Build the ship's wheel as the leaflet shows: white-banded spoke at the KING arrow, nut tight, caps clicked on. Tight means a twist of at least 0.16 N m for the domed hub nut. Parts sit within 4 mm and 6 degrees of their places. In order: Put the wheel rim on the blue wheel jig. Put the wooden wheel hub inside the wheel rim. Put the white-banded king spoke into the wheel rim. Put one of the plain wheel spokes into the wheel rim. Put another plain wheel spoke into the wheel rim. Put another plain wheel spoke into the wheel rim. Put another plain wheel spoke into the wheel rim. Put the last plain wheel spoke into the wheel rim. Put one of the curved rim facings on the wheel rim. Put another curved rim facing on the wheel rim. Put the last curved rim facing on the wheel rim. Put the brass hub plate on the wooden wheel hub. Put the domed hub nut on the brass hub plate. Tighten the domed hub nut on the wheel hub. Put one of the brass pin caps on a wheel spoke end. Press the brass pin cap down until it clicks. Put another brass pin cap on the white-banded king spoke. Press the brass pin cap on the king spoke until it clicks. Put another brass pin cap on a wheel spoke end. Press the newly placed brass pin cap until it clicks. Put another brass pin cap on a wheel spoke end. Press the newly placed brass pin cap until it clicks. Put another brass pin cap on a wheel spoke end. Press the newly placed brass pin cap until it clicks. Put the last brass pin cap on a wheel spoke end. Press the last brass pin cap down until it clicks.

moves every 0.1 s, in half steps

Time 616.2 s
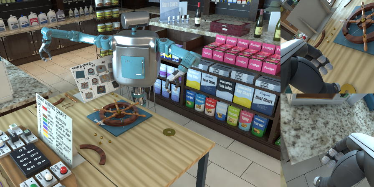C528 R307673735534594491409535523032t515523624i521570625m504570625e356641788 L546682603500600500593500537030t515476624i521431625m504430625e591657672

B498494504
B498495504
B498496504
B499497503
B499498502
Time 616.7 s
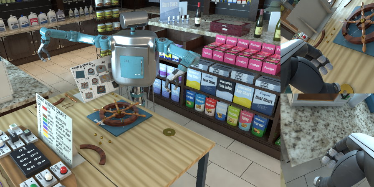C528 R305672734534594492409535521032t515523624i521570625m504570625e354641788 L546682606500600500593500538030t515476624i521431625m504430625e590657676

hold
hold
B500499500
hold
hold
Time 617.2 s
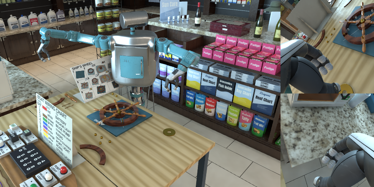C528 R304672734534594492409535521032t515523624i521570625m504570625e353641788 L546683606500600500592500538030t515476624i521431625m504430625e590657676

B500499501
B499498502
B499498502
B499498501
B499497501
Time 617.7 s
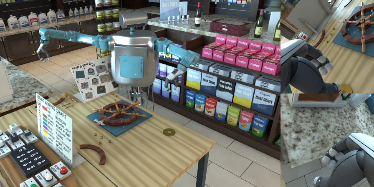C528 R303673733534594492409535521032t515523624i521570625m504570625e352641788 L545682607500600500592500539030t515476624i521431625m504430625e589657677

B499497502
B499497503
B499497503
B499496503
B499496503
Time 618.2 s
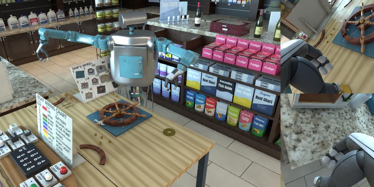C528 R302672733534594492408535520032t515523624i521570625m504570625e350641788 L545683608500600500592500539030t515476624i521431625m504430625e589657679

B498496503
B498496503
B498496503
B499495503
B499495504
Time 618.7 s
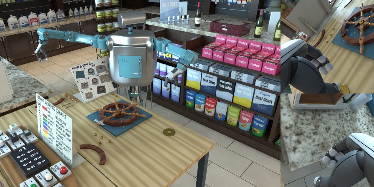C528 R300672732534594492408535519032t515523624i521570625m504570625e348641787 L545683611500600500591500541030t515476624i521431625m504430625e587657682

B498495504
B498495504
B501502498
hold
hold
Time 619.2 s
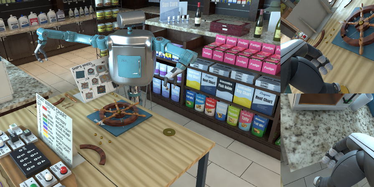C528 R300673732534594493408535519032t515523624i521570625m504570625e347641787 L545682611500600500591500541030t515476624i521431625m504430625e587657682

hold
hold
hold
hold
hold
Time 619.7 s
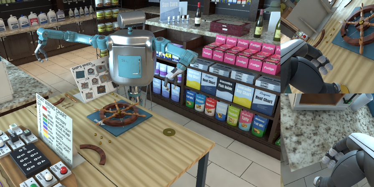C528 R300672731534594493408535519032t515523624i521570625m504570625e347641787 L545683611500600500591500541030t515476624i521431625m504430625e587657682

hold
hold
hold
hold
hold
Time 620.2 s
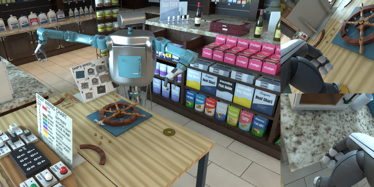C528 R300673732534594493408535519032t515523624i521570625m504570625e347641787 L545683611500600500591500541030t515476624i521431625m504430625e587657682

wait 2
B500501499
B501503498
B502504497
B502505497
B501503497
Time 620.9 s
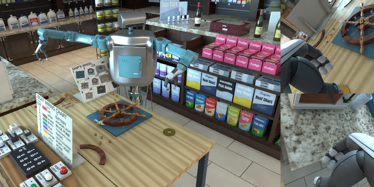C528 R301673732534594492408535519032t515523624i521570625m504570625e349641787 L545683610500600500592500540030t515476624i521431625m504430625e588657681

B499498501 E494501
E476503
E448506
E417509
E389512
